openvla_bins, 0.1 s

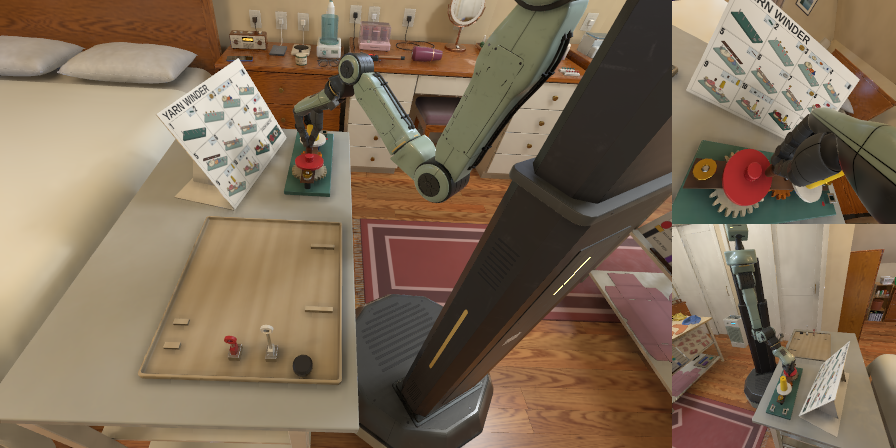R -82 -257 980, -6 70 71, -89 -36 28, 0, tips 19 52 148, 32 61 150, 8 62 149, -13 49 74. Base. Camera 630, 5 -71 -70

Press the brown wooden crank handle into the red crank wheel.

128 126 125 128 128 128 0 128 128 128 128 128 128 128 128 128 128 128 128 128 128 128
